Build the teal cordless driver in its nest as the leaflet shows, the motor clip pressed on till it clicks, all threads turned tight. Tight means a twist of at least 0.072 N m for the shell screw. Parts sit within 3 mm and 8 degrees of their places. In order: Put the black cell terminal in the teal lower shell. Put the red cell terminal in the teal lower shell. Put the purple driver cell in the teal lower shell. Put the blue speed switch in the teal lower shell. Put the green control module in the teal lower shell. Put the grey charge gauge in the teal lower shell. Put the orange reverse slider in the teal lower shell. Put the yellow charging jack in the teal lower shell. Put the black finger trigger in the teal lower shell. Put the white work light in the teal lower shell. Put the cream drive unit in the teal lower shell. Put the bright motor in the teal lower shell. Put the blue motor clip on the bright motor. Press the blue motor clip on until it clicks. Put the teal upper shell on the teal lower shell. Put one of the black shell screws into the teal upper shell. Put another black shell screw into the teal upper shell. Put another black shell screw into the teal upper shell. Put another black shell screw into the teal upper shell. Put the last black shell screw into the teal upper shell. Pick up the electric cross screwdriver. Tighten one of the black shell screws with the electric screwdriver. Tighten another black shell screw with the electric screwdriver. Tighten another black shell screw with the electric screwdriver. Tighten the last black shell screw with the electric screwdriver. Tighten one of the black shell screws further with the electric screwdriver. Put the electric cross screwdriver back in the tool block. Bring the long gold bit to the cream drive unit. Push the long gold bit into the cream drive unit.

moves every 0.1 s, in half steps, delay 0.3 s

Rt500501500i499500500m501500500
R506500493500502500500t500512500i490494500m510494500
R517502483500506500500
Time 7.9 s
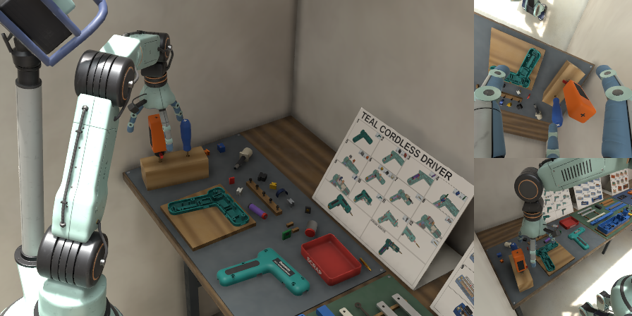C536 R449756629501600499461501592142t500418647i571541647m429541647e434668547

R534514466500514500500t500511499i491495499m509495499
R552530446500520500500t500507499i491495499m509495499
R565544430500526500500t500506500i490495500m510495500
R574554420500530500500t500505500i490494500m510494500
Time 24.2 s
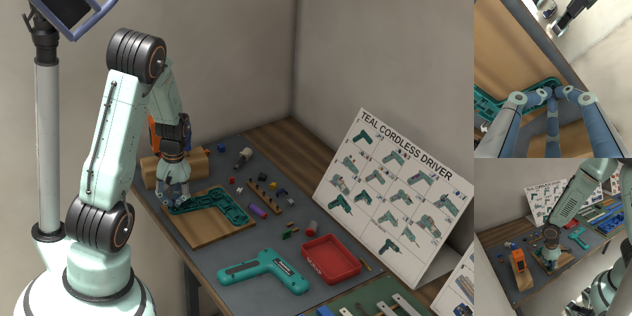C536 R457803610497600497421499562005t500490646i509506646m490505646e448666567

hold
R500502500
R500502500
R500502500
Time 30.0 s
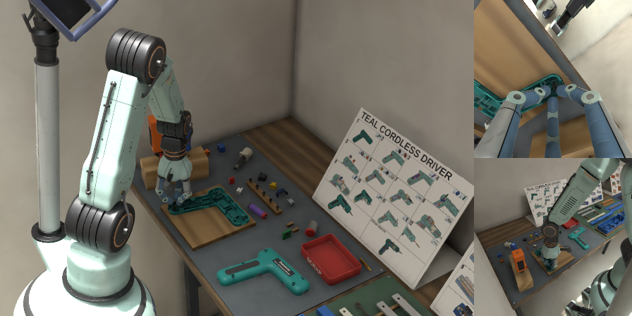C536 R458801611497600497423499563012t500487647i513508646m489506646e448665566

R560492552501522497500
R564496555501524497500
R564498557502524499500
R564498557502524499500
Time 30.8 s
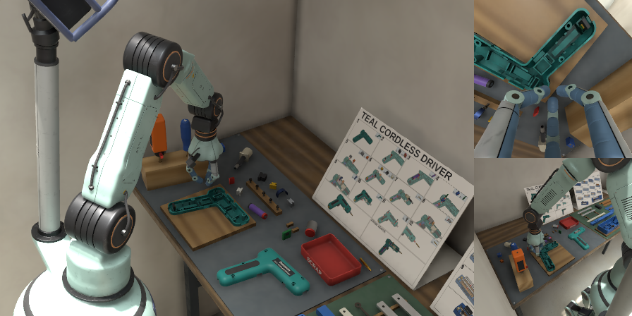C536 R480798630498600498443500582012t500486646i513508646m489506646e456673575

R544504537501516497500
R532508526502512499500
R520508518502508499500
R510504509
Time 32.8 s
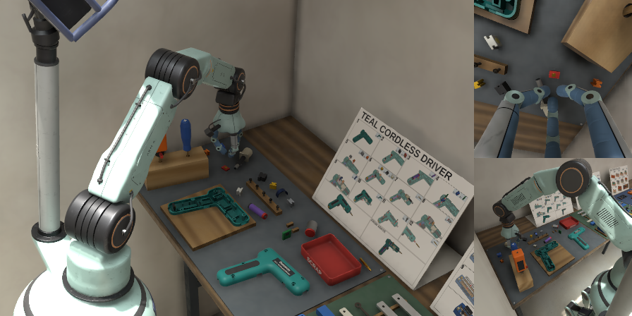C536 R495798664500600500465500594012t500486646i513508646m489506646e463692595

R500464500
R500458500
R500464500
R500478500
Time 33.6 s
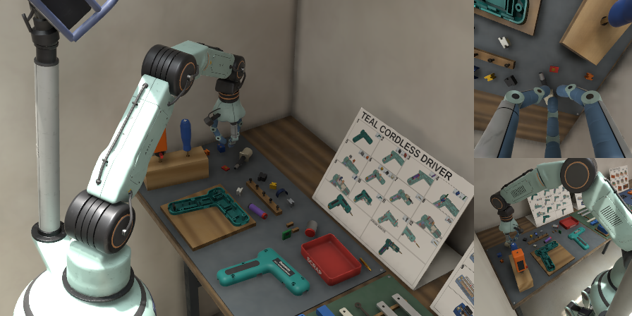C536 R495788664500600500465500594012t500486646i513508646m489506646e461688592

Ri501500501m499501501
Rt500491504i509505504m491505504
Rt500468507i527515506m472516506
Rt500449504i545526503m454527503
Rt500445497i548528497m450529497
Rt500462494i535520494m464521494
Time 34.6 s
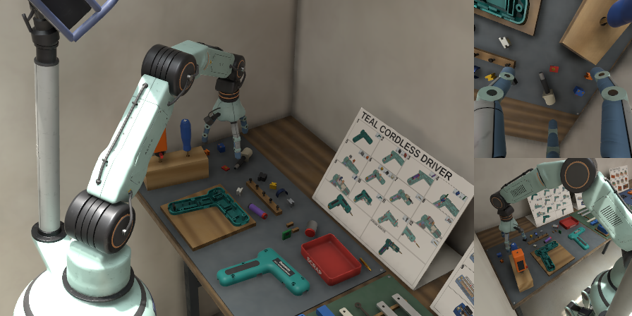C536 R495788664500600500465500594139t500422648i567539649m433539649e461688592

R500500500500496500500t500506501i496498500m505497500
R498500501500490500500t500514500i490494500m510494500
R498500501500482500500m510494500
R498502501500476500500t500509499i491495499m509495499
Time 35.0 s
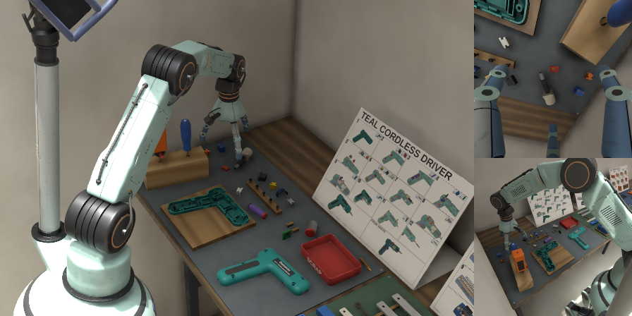C536 R495788664500600500464500593142t500417646i570541647m429541647e461688592

R496502501500470500500t500506499i491495499m509495499
R496502500500466500500t500505500i491495500m510495500
R496500500500466500500t500505500i490494500m511494500
R496500501500466500500t500506500i490494500m511494500
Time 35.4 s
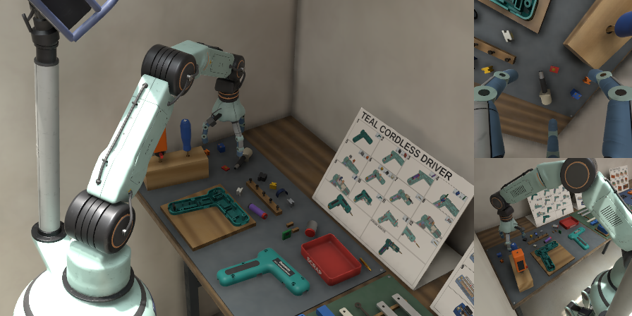C536 R495788664500600500451500587119t500432647i559534647m442534647e461688592

R496500501499464498500t500508500i490494500m510494500
R496502501499464498500t500508500i490494500m510494498
R496502501500464500500t500509500i490494495m510494494
R496502500500466500500t500508500i490494492m510494491
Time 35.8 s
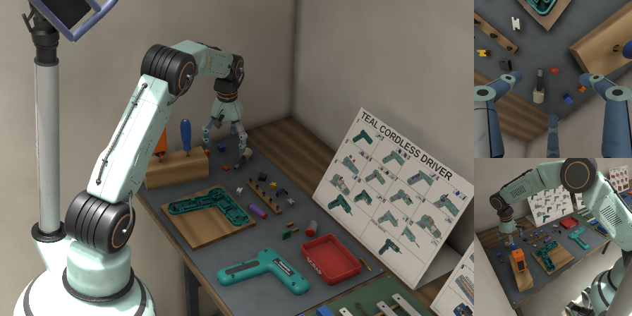C536 R494789664500600500430500571096t500439646i547527647m454527646e461688592

R496500500500466500500t500509500i488493487m512493488
R496500501502466499500t500511495i489494490m511494491
R496500501502466499500t500512492i490495494m510494495
R496502500500464500500t500512490i491495498m509495499
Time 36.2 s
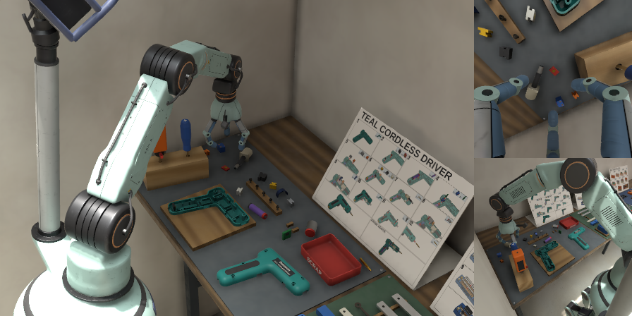C536 R493789664500600500413500549069t500450646i534519641m467519640e461688592

R496502500500464500500t500513490i495497499m505497499
R496502501500466500500t500510494i495497500m505497500
R496500501500466500500t500507497i496497500
R496502500500466500500t500505499i496498500m503498500
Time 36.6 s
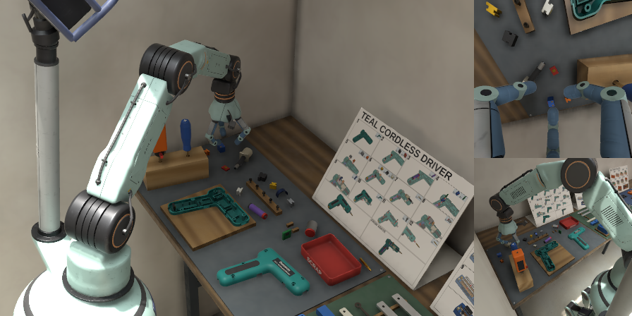C536 R492789664500600500403500524040t500465637i522513633m479512633e460688592

R496502500500464500500t500505500
R496500501500464500500t500505500
R498500501500466500500t500503499i498499499m502499499
R498502501500466500500t500506497i493496496m507496496
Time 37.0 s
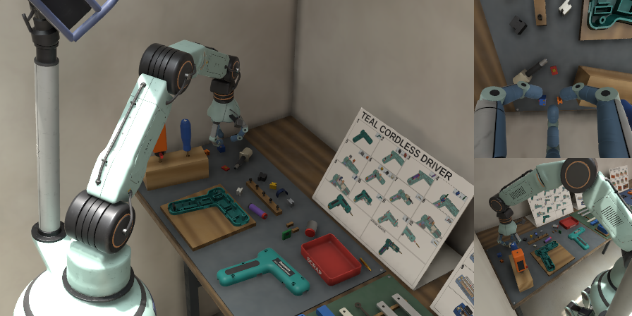C536 R491789664500600500400500498027t500475633i517510633m483510633e460688592

R496502500499466498500t500502499i498498499m502499499
R496502500499466498500t500505498i494497497m505497497
R498500501500472500500t500500502i504502502m496502502
R498500501500478500500
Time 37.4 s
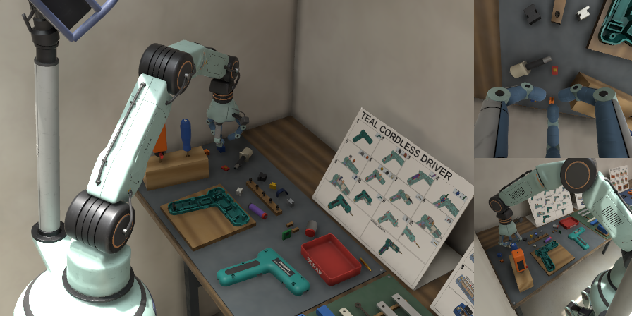C536 R491790664500600500404500472017t500481631i513508631m487508631e460688592

R498500501500484500500
R498500501500490500500
R500500500500494500500
hold
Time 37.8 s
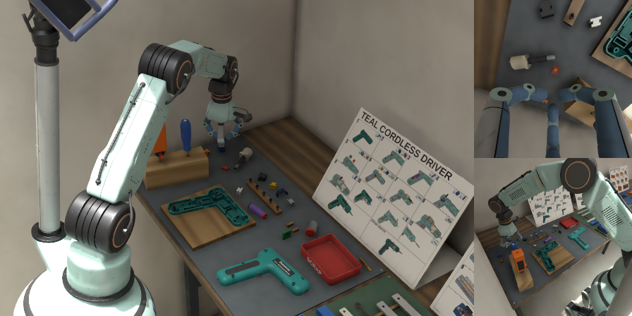C536 R490790664500600500412500453020t500482633i515509632m485509632e459688593

hold
R500504500
R499510498
R497518499
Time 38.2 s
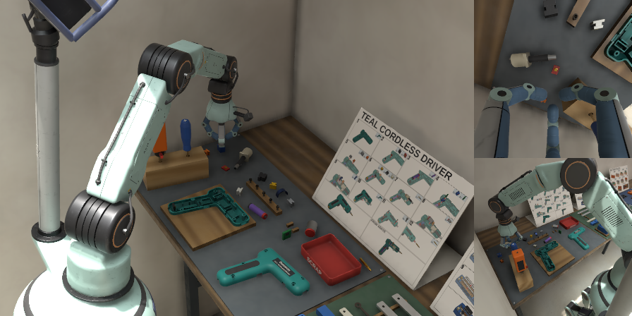C536 R490790665500600500414500450021t500481633i516509632m484509632e459688593

R497526499
R497534499
R497538499
R495538498
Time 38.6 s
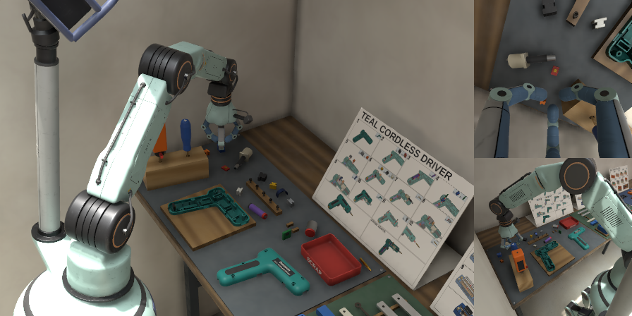C536 R489793664500600500414500450021t500481633i516509632m484509632e459688593

R495536498
R496530500
R497526499
R499518498
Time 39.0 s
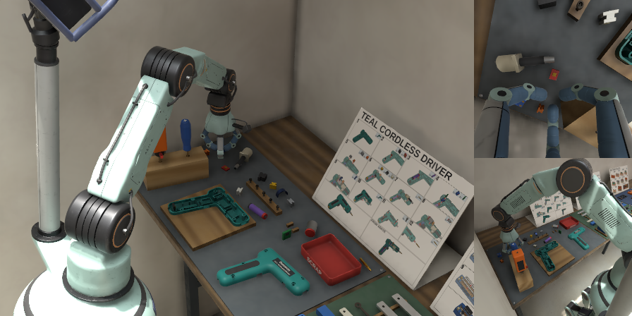C536 R489801664500600500414500450021t500481633i516509632m484509632e460691595

R500510500
hold
hold
hold
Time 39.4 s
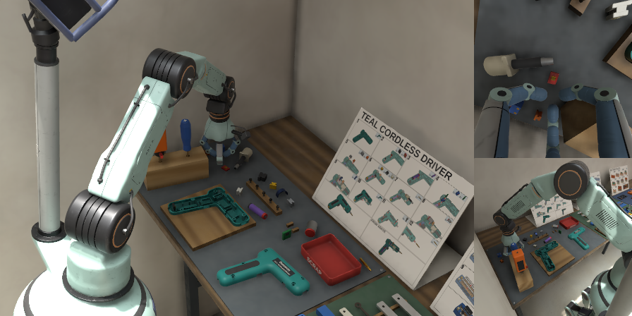C536 R488806664500600500414500450021t500481633i516509632m484509632e461693597

R501502497
R504504499500502500500
R506506498
R507510497
R506512498
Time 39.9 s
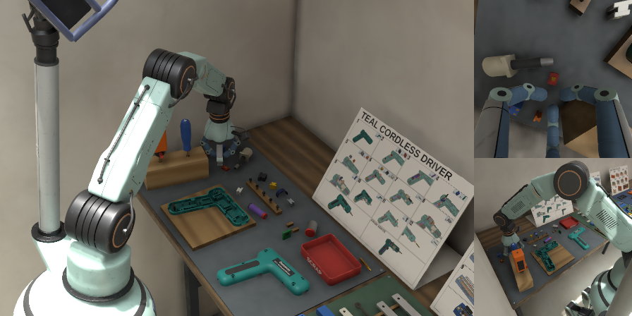C536 R488806663500600500414500450021t500481633i516509632m484509632e461693597

R504512499
R502508499
hold
hold
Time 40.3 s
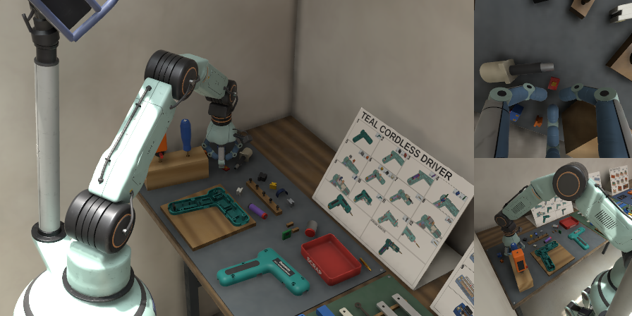C536 R490808663500600500413500450021t500481633i516509632m484509632e462695597

hold
R498502501
R500504500
R500508500
R501510502
R501510502
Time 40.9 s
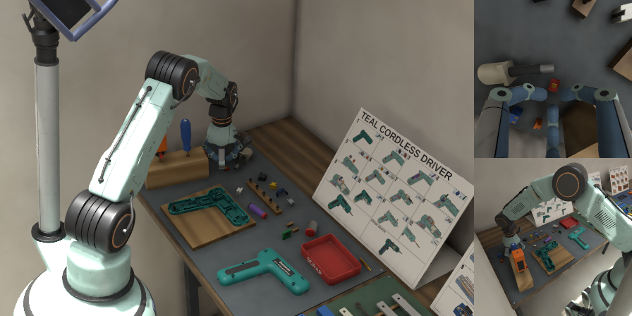C536 R490809663500600500413500450021t500481633i516509632m484509632e462695598

R500510500
R500510500
R500510500
R500510500
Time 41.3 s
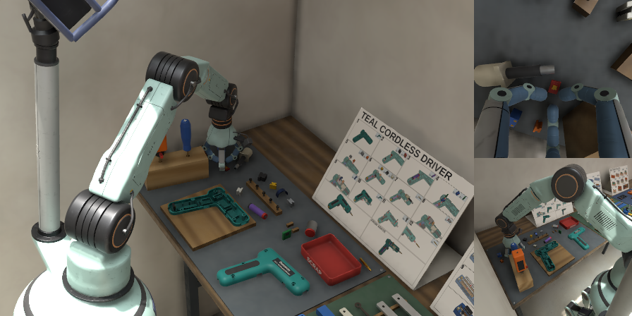C536 R490811663500600500413500450021t500481633i516509632m484509632e462696598

R500510500
R500510500
R500510500
R500500500
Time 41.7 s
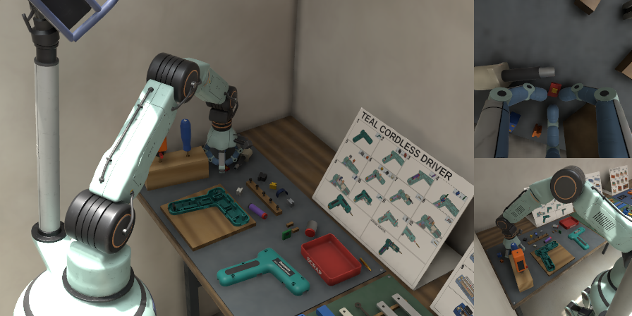C536 R490813663500600500413500450021t500481633i516509632m484509632e463697599

hold
R500500500
hold
hold
hold
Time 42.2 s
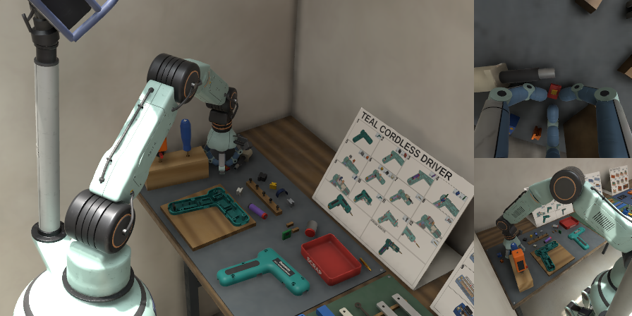C536 R490814663500600500413500450022t500481633i516509632m484509632e463698599

Rt500505500i496498500m504498500
hold
Ri496498500m504498500
Rt500500499i498499498m501500499
Rt500502497i496497496m502499497
hold
Rt500504498i496496498m503498499
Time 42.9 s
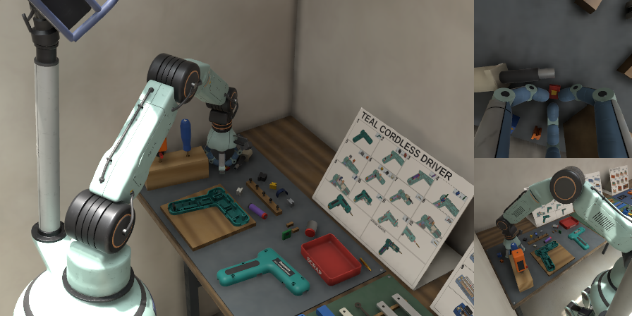C536 R490814663500600500413500450016t500485633i515509633m487507632e463698599

hold
R500502500
hold
hold
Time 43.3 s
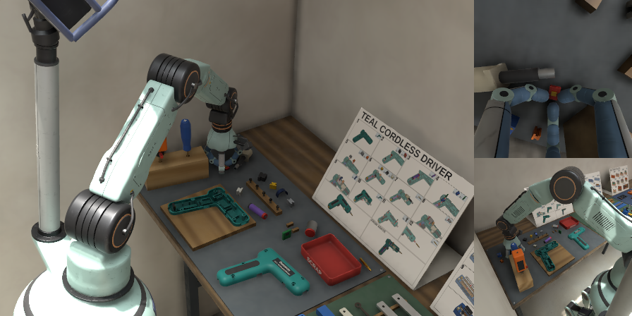C536 R490814663500600500413500450014t500484632i513509631m489507630e463698599

hold
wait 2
R500500500
R500498500
R500494500
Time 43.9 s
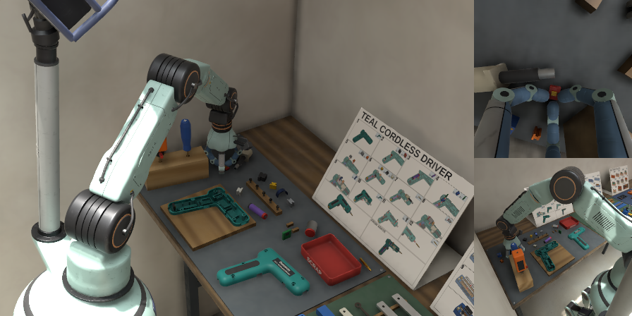C536 R490814663500600500413500450012t500485632i513509632m491505630e463698599

R500492500
R500492500i497495498
R500492500
R500494500
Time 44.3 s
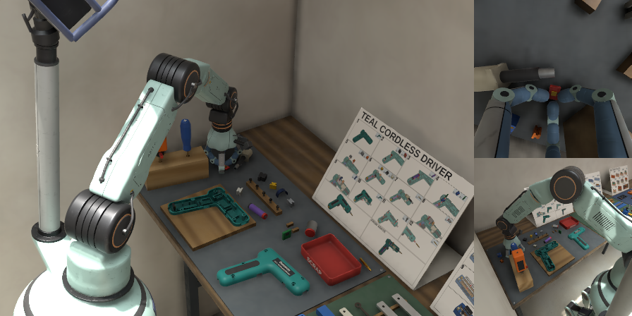C536 R490813663500600500413500450012t500485633i513509632m491505630e463698599

R500496500
hold
hold
hold
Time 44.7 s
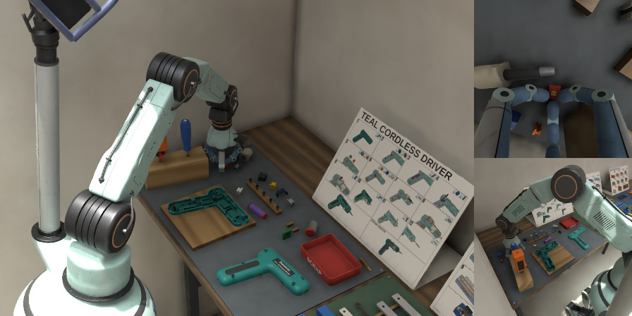C536 R490812663500600500413500450012t500484633i513509633m491505630e463697599

R500490500
R500474500
R499454498
R499438496i498494497
R497428482500502500500
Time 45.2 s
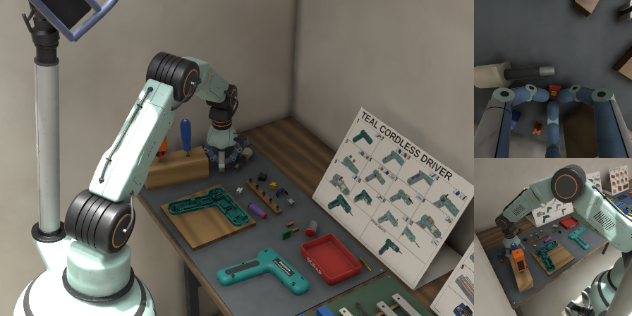C536 R490811663500600500413500450012t500484633i513509633m491505630e462696598

R497428463500506500500
R494450440500508500500
R492476422498510501500
R492492413498510501500
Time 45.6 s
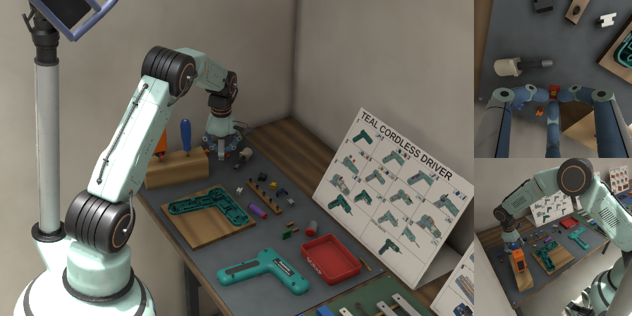C536 R489799662500600500413500451012t500484633i514508633m491505630e460689593

R492498411500510500500
R491500409500510500500
R492500411498510501500
R492502413498510501500
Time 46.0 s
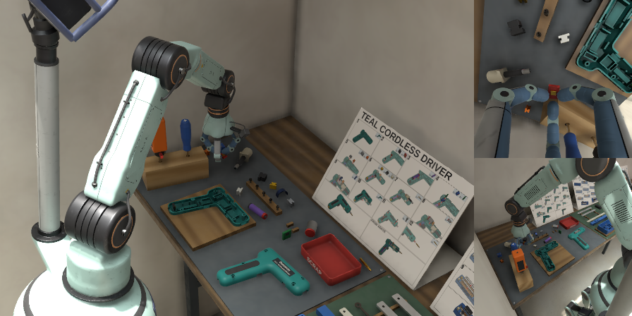C536 R488791646500600500410500457013t500484633i514508632m491505630e458677581

R492502411498512501500
R491500409498512501500
R491500409498510501500
R492500411498510501500
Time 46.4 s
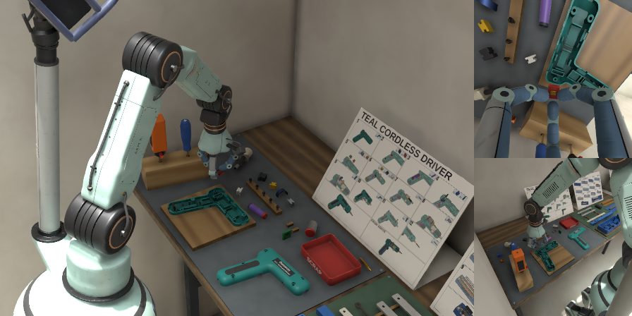C536 R486791626500600501407501464013t500484633i514508632m491505630e455669569

R491500414500510500500
R490506412500510500500
R491518416498510501500
R494542434498508501500
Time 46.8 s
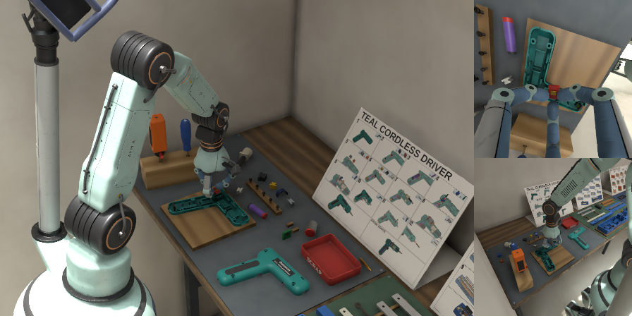C536 R484791606500600500404500472013t500484633i514508632m491505630e451663558

R496562456497506499500
R498566479
R500558494
R500542500
